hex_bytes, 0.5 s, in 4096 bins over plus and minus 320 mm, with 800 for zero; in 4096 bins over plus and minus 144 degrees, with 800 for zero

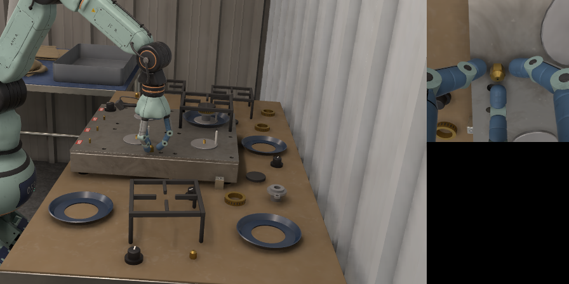R -134 559 1339, 0 100 1, 44 -1 90, 26, tips 0 -22 146, 18 11 147, -17 10 147. Base. Camera 659, 3 37 93, 100 -7 0

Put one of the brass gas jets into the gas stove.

7FF800815800800800FFF80082F8047D67EA80182E7E5800800800800
